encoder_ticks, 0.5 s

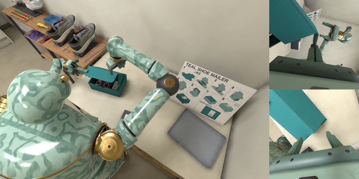R joints 125 33 -89 105 137 -105 47, 510 -93 270, 14 14 -98, 85 -52 5, 80. L joints 33 32 -9 111 143 -86 55, 470 116 215, -1 -100 0, -3 0 100, 2. Torso joints 206. Base. Camera 70 -334 840, 50 15 -85, 30 -95 1
3470,2422,1031,3237,3608,857,2582,80,2428,2407,1944,3307,3676,1069,2679,2,206,0,0,2048

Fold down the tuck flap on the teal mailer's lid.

3409,2164,1031,2955,3736,704,2309,80,2386,2275,2032,3251,3648,893,2239,0,206,0,0,2048
